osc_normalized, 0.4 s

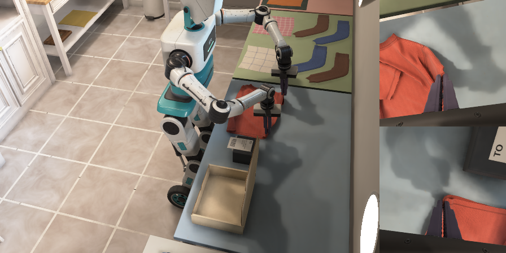R 488 -159 46, 9 0 -100, -99 -9 -9, 4. L 525 114 90, 9 0 -100, 99 -5 9, 4. Base. Camera 642 -1583 1452, -27 67 -69, 95 32 -7

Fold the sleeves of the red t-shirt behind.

[-0.075, -0.002, 0.053, 0.001, -0.053, 0.001, 0.91, -0.180, 0.000, 0.116, -0.004, -0.062, 0.000, 0.92, 0.000, 0.000, 0.000]
